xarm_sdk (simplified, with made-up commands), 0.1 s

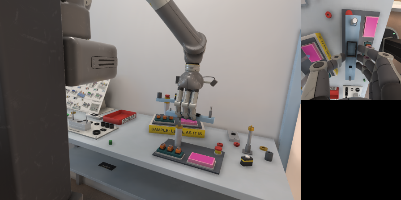R 486 -274 168, -1 1 -100, -97 22 1, 29, tips 0 -26 174, 30 25 177, 0 26 177, -30 26 177. Base. Camera -300 -292 385, 95 23 -21, 24 -97 4
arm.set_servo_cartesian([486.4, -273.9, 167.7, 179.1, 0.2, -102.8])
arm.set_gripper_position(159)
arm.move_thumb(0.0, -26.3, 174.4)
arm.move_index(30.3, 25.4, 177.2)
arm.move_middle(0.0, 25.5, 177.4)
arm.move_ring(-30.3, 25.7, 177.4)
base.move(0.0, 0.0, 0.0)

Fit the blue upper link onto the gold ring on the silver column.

arm.set_servo_cartesian([486.5, -273.9, 162.6, 179.1, 0.1, -102.8])
arm.set_gripper_position(79)
arm.move_thumb(0.0, -10.3, 169.1)
arm.move_index(30.3, 16.3, 174.6)
arm.move_middle(0.0, 16.1, 174.8)
arm.move_ring(-30.3, 16.7, 174.7)
base.move(-0.2, 0.0, 0.0)
